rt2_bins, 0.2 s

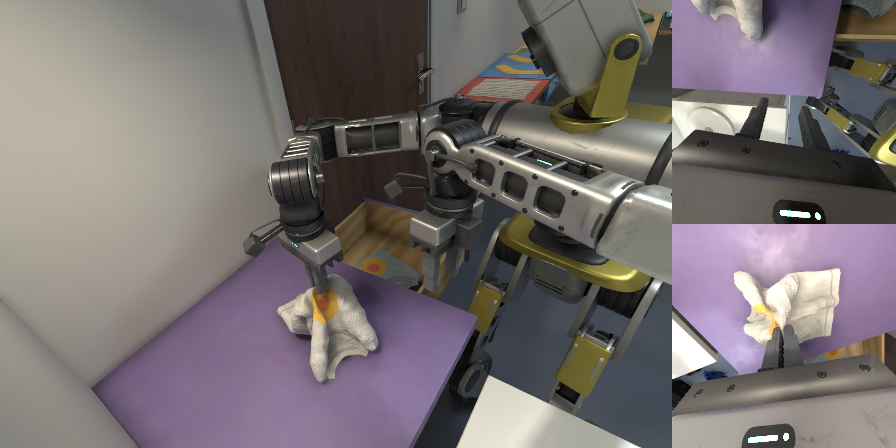R 458 -217 268, 0 0 -100, 1 -100 0, 4. L 333 -53 301, 11 0 -99, -99 -1 -11, 44. Base. Camera 683 194 719, -46 -67 -58, -75 64 -15

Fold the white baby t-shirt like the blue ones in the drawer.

0 128 128 121 128 126 128 251 128 128 128 128 128 128 154 128 128 128
